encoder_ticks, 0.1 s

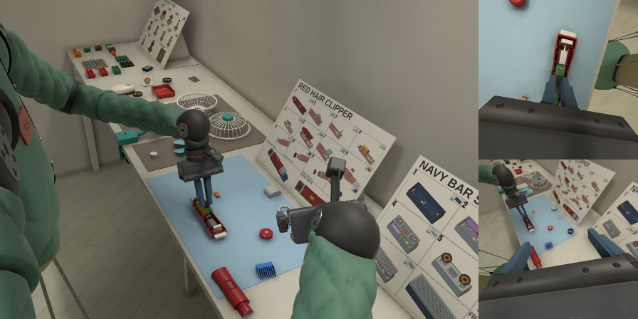R joints 9 70 -15 135 -89 44 -33, 577 -247 301, 38 76 -52, 92 -35 15, 110. L joints 27 51 -52 128 -120 81 -27, 527 153 56, 2 -32 -95, -100 -4 0, 11. Torso joints 757. Camera 189 -717 785, 38 75 -54, 90 -43 3
2147,2845,1875,3587,1036,2546,1671,110,2353,2624,1457,3505,680,2973,1745,11,757

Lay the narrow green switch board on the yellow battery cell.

2147,2844,1875,3587,1036,2547,1671,110,2348,2627,1456,3504,678,2968,1742,8,757
